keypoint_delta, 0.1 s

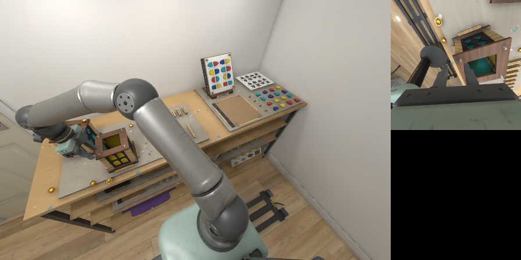R -435 528 325, 23 97 5, -19 0 98, 36. Base. Camera 727, 0 76 65, 100 0 0

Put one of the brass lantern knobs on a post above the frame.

R504501466525495539484495521 B500500500
